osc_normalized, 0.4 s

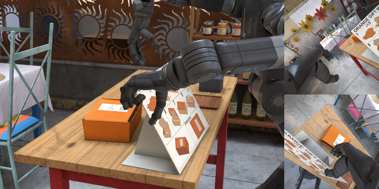R 428 133 306, -56 5 -83, 81 -18 -56, 58, tips 15 10 124, 21 84 125, 4 83 125, -13 84 122, -28 86 109. L 441 581 262, 28 -20 -94, -77 54 -34, 60, tips 15 -9 124, 24 -84 126, 6 -84 126, -10 -41 66, -22 -39 60. Base. Camera 403 1465 574, 4 -96 -29, -100 -4 0

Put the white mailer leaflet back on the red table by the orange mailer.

[-0.041, -0.507, 0.087, -0.001, -0.004, 0.028, -0.22, 0.000, 0.000, 0.000, 0.000, 0.000, 0.000, 0.000, 0.000, 0.000, 0.000, 0.000, 0.000, 0.000, 0.000, 0.000, 0.000, -0.002, 0.001, 0.000, 0.000, 0.000, -0.24, 0.000, 0.000, 0.000, 0.000, 0.000, 0.000, 0.000, 0.000, 0.000, 0.000, 0.000, 0.000, 0.000, 0.000, 0.000, 0.000, 0.000, 0.000]
